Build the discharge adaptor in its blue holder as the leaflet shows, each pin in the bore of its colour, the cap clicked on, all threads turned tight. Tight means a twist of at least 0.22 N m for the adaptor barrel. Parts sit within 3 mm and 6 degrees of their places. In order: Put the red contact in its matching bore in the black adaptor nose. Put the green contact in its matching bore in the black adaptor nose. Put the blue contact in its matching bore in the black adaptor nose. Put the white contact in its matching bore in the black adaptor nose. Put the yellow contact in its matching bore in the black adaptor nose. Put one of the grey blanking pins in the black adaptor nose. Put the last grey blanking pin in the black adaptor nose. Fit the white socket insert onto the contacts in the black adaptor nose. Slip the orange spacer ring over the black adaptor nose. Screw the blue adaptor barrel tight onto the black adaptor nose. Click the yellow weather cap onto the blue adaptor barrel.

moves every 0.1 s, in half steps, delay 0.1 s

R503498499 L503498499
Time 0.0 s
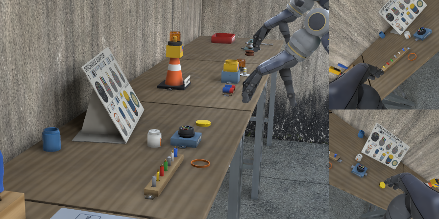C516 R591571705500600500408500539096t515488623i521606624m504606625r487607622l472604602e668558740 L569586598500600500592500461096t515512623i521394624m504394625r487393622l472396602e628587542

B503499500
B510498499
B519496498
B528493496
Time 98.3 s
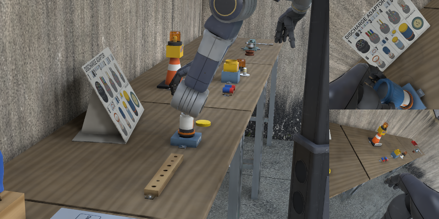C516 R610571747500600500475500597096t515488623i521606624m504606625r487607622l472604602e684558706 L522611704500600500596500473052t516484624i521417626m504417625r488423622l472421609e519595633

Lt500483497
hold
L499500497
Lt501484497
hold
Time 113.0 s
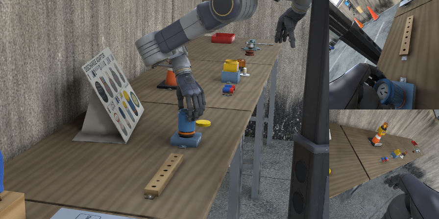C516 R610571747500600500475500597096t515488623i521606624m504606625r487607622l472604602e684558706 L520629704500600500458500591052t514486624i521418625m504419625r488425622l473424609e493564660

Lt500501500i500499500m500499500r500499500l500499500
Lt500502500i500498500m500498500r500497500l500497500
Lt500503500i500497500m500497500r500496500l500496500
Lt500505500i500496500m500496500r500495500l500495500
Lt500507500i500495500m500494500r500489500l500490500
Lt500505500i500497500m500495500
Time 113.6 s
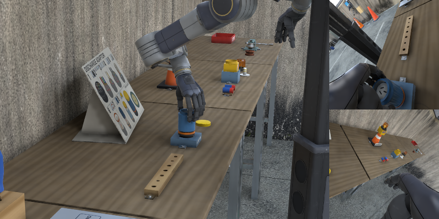C516 R610571747500600500475500597096t515488623i521606624m504606625r487607622l472604602e684558706 L520629705500600500458501591060t515489624i521414625m504415625r488421622l473420609e493564660

Li499500500m500499500
Li500501500l500498500
L501498498500496500500e499494504
L499498497500480500500m500501500e489488496
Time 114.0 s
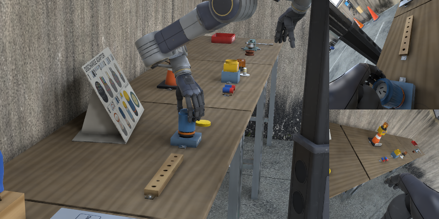C516 R610571747500600500475500597096t515488623i521606624m504606625r487607622l472604602e684558706 L520629705500600500458500591068t515494624i521412625m504411625r488412622l473411609e493564660

L500500496502458501500e482494480
L500500496502432501500
L498498495500412500500
L500498494501402498500t500499500e487536418
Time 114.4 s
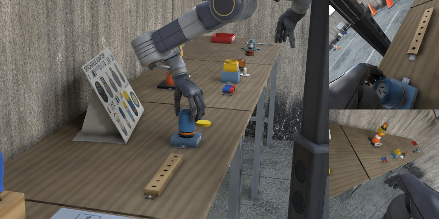C516 R610571747500600500475500597096t515488623i521606624m504606625r487607622l472604602e684558706 L520629704500600500432500573067t515495624i521412625m504412625r488412622l473412609e489564654

L500498494501402498500
L502498494500402500500
L501500496500402500500e519544402
L501498496500404500500
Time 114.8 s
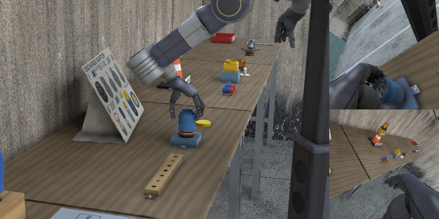C516 R610571747500600500475500597096t515488623i521606624m504606625r487607622l472604602e684558706 L520629704500600500400500506067t515494624i521412625m504412625r488412622l473412609e489574634

L504498495500404500500
L504500495500402500500
L504500495500402500500e576546427
L503498497500408500500
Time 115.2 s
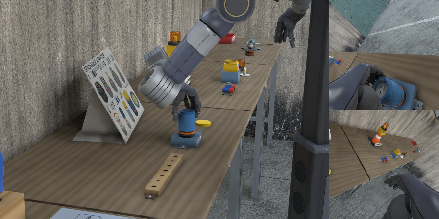C516 R610571747500600500475500597096t515488623i521606624m504606625r487607622l472604602e684558707 L520629703500600500423500436067t515494624i521412625m504412625r488412622l473412609e500584613

L503498499500412500500e573532458
L503498499500418500500e543514468
L503500499500424500500e517502479
L501500498498424499500e507500494
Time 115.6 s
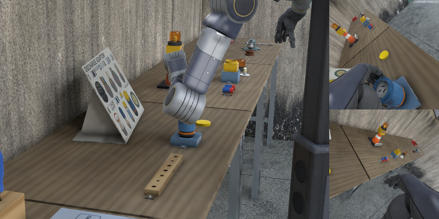C516 R610571747500600500475500597096t515488623i521606624m504606625r487607622l472604602e684558707 L521629703500600500480500402067t515494624i521412625m504412625r488412622l473412609e514591602

L501500498500420500500e503504510
L502500501499412502500e505512530
L500498500499406502500e513520555
L499498502502410501500e547532560
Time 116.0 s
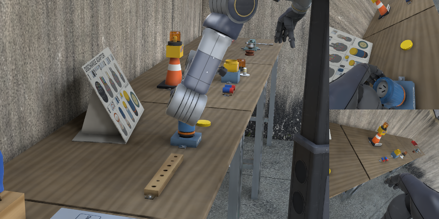C516 R610571747500600500475500597096t515488623i521606624m504606625r487607622l472604602e684558707 L521629704500600500541500409067t515494624i521412625m504412625r488412622l473412609e516592604

L499498502502420501500
L500500500500430500500
L501502498498444499500
L500504494497456501500
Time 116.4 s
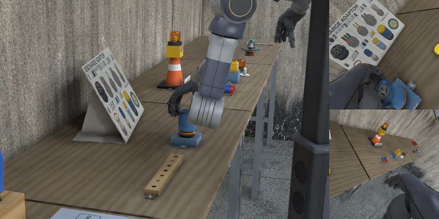C516 R610571747500600500475500597096t515488623i521606624m504606625r487607622l472604602e684558707 L521628705500600501586501449067t515494624i521412625m504412625r488412622l473412609e533600615

L502504490497466501500
L498502493497480501500
hold
L497500497500500500500
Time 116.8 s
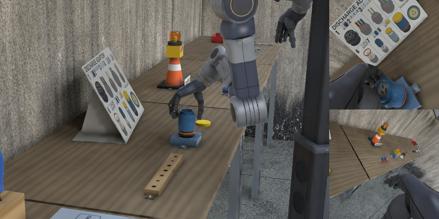C516 R611571747500600500475500597096t515488623i521606624m504606625r487607622l472604602e684558707 L522628704500600500596500473067t515494624i521412625m504412625r488412622l473412609e560600622

L499500497
Lt500495500i500506500m500505500r500504500l500502500
Ll500502500
Lt500495500i500505500m500505500r500504500
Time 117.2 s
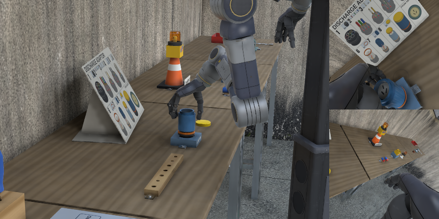C516 R610571747500600500475500597096t515488623i521606624m504606625r487607622l472604602e684558707 L521629704500600500596500473065t515493624i521413625m504413625r488412622l473413610e561600622

Lt500496500i500505500m500505500r500505500l499498499
Lt500501500i500501500m500501500r500505500l499498498
Lt501488499i499506500m500502500r500506500l499503498
Lt502472495i499514498m500505499
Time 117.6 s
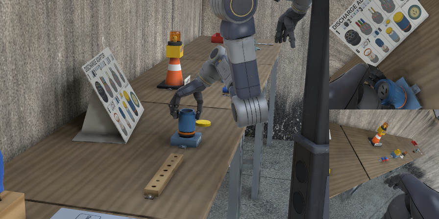C516 R610571747500600500475500597096t515488623i521606624m504606625r487607622l472604602e684558707 L521629704500600500596500473055t515489624i521418625m504419625r488419622l473416611e561600622

Lt503460489i499521496m500510498
Lt503467492i500520497
Lt502471493m501511498r500503499l500503500
L500502496500502500500t502476495i500517498m501510498
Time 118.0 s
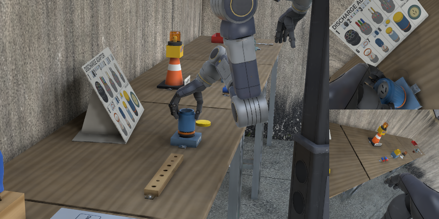C516 R610571747500600500475500597096t515488623i521606624m504606625r487607622l472604602e684558707 L522629704500600500596500473051t515484624i521418625m503419625r488423622l473420609e560600622

L500502496500514500500t501482497i499513499m501507499
L499500497500524500500t501488498i499511499m500505499
L498500499501528498500t500492499i499509499e370504475
L499500497501530498500t500494500i500507500m500504500e354492477
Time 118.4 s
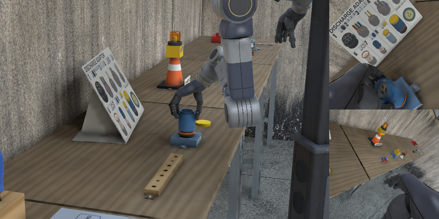C516 R610571747500600500475500597096t515488623i521606624m504606625r487607622l472604602e684558707 L521629704499600500593501464052t515485624i521418625m504419625r488425621l473423609e552601619

L498500495500536500500
L500502496500556500500t501489499i500508500
L502502494500578500500t500484498i500509499m500504499
L500502494498590499500e380434450
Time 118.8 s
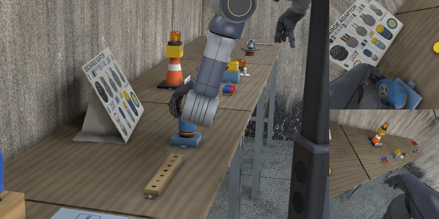C516 R610571747500600500475500597096t515488623i521606624m504606625r487607622l472604602e684558706 L521629704499600500577501436053t515488625i521419626m504420625r488425621l473423609e521596613

L500502494499596497500t500486498
L500504496499600497500
L500504496500598500500t500489499i499511499
L500502496501584498500
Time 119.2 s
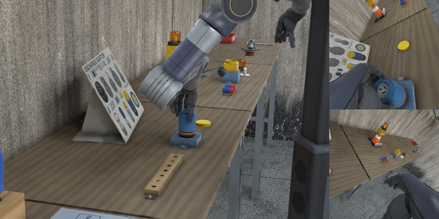C516 R610571747500600500475500597096t515488623i521606624m504606625r487607622l472604602e684558706 L521629704500600499516500401052t515485624i522417625m503418625r488425621l473423609e495578605

L500502496501570498500t500488499i499513499m501507500
L500502496500564500500
L497502497500556500500
L496504499499550502500i500511499m501507499e479438558
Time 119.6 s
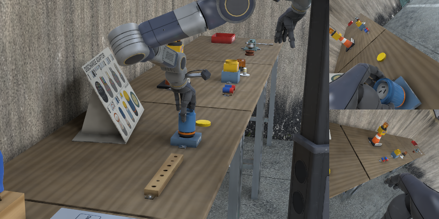C516 R610571747500600500475500597096t515488623i521606624m504606625r487607622l472604602e684558706 L521629703500600500460500408052t514485624i521417625m504418625r488425621l473423609e475550615

L496504499499554502500e502510522
L497504497500562500500t500490499i500510500m500506499e513550505
L497504497500568500500
L496504499499582502500t500491499
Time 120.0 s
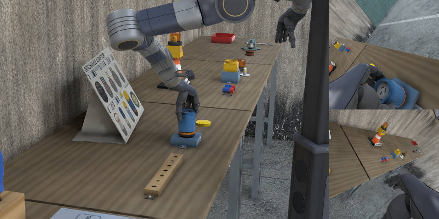C516 R610571747500600500475500597096t515488623i521606624m504606625r487607622l472604602e684558706 L520629703500600500427500432052t515485624i521417625m504419625r488425621l473423609e474547621

L496504500499594502500t500490499i500511499
L497504501499600502500t500489498i500512498e515504598
L497504501499602502500t500488498
L497504501499600502500i500511499e528490610
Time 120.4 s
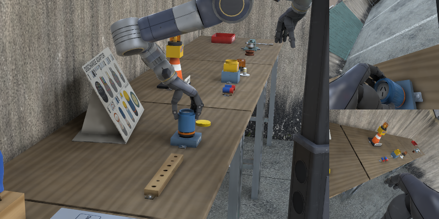C516 R610571747500600500475500597096t515488623i521606624m504606625r487607622l472604602e684558706 L520629704500600500400500493052t515485624i521418625m503419625r488425621l473423609e476551635

L497504501499600502500t500488499
L497504501499600502500e541486598
L499504502501596503500
L499504502501580503500e537484569
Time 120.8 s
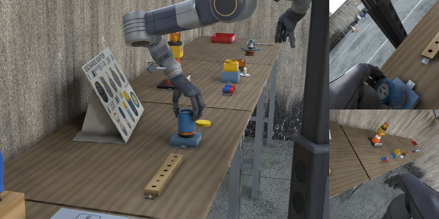C516 R610571747500600500475500597096t515488623i521606624m504606625r487607622l472604602e684558706 L520629704501600500422501563052t514486624i521418625m503419625r488425621l473423609e483548657

L500504500500558500500t502489499i499509500m501505500
L498504499500532500500
hold
Li500509499
